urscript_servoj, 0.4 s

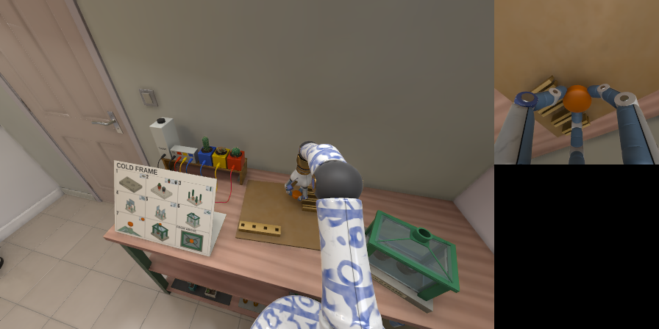R joints -14 48 -8 72 7 60 -26, 628 88 69, 1 0 -100, 86 51 0, 36, tips 0 -25 146, 23 14 146, -23 14 146. Torso joints 508. Base. Camera 23 173 722, 74 19 -64, 25 -97 0
servoj([-0.2391, 0.8363, -0.1449, 1.2534, 0.1215, 1.0547, -0.4554])
rq_move(190)
set_thumb([0.000, -0.025, 0.146])
set_index([0.023, 0.014, 0.146])
set_middle([-0.023, 0.014, 0.146])
set_torso([0.508])
set_base([0.000, 0.000, 0.0000])

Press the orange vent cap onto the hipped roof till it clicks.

servoj([-0.1394, 0.6282, -0.1542, 1.4352, 0.0992, 1.0865, -0.5893])
rq_move(217)
set_thumb([0.000, -0.002, 0.135])
set_index([-0.005, -0.003, 0.129])
set_middle([0.005, -0.003, 0.129])
